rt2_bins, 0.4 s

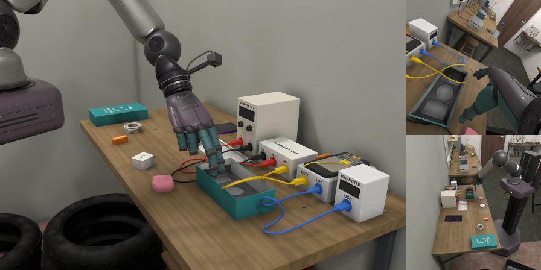R 317 -290 101, 13 -7 -99, -48 -88 0, 96, tips 15 -12 123, 23 106 124, 7 107 125, -10 40 66, -21 39 59. Base. Camera -229 -730 408, 73 59 -35, 63 -78 0

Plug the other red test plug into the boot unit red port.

0 123 127 117 128 128 128 0 128 128 128 128 128 128 128 128 128 128 128 128 128 128 128 128 128 128
